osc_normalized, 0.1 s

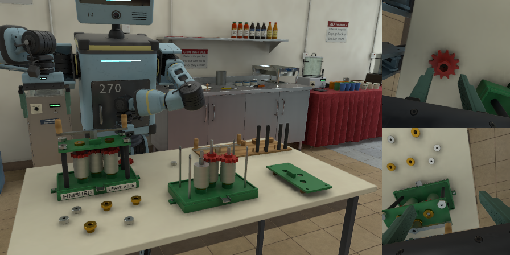R 442 -303 327, 0 1 -100, -1 -100 -1, 110. L 148 -6 72, 0 0 -100, 99 11 0, 44. Base. Camera 1473 -272 540, -88 39 -27, 40 91 1

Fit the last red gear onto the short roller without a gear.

[0.000, 0.000, 0.000, 0.000, 0.000, 0.000, -1.00, -0.002, -0.002, -0.039, 0.000, 0.000, 0.000, 0.20, 0.000, 0.000, 0.000]
